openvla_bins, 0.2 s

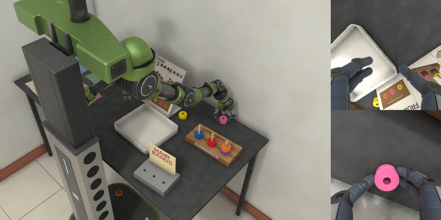R 336 51 1995, 1 73 69, -98 -13 15, 37, tips 0 -27 145, 12 27 146, -12 28 147. L -209 -89 1942, 0 73 68, -1 -68 73, 50, tips 0 34 145, 12 -33 146, -12 -33 146. Base. Camera 2214, 0 -73 -69

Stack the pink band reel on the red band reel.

128 125 124 128 128 128 45 128 128 128 128 128 128 128 128 128 128 128 128 128 128 128 101 128 128 128 128 128 128 128 128 128 128 128 128
